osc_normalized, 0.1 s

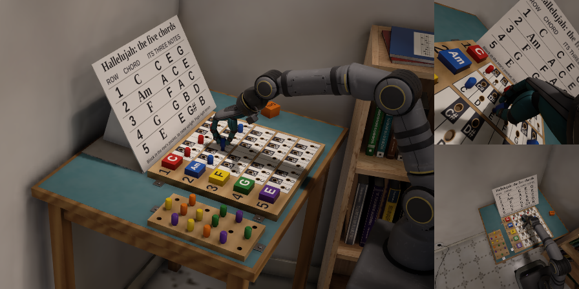R 599 -44 52, 0 0 -100, 100 0 0, 10, tips 12 28 104, 20 50 105, 5 51 105. Base. Camera 45 1283 918, 34 -78 -52, -90 -43 7

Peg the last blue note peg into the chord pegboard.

[0.002, -0.001, -0.007, 0.000, 0.000, 0.000, 1.00, 0.000, 0.000, 0.000, 0.000, 0.000, 0.000, 0.000, 0.000, 0.000, 0.000, 0.000, 0.000]
